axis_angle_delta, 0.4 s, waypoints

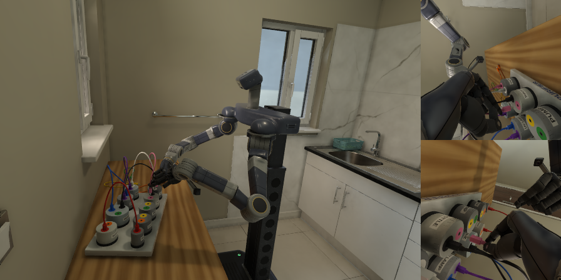R 561 56 981, 84 22 -50, -26 97 -1, 0, tips 15 40 125, 16 53 126, 7 45 63, -10 43 55, -22 42 51. L 492 125 1013, 63 -44 -64, 58 82 0, 15, tips 17 -26 106, 17 -69 107, 6 -44 74, -10 -40 66, -22 -39 59. Base. Camera 603 1136 1504, -28 -92 -26, -96 27 6

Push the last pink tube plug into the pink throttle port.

right position: -0.1 0.1 -0.9; rotation: -1.00 -0.09 0.00 2.3; gripper: 0.0; thumb: 0.0 1.4 -0.5; index: 0.2 -1.3 -0.5; middle: 0.0 0.0 0.0; ring: 0.0 0.0 0.0; little: 0.0 0.0 0.0
left position: 0.0 0.0 0.1; thumb: 0.0 0.0 0.0; index: 0.0 0.0 0.0; middle: 0.0 0.0 0.0; ring: 0.0 0.0 0.0; little: 0.0 0.0 -0.1
base: 0.0 0.0 0.0
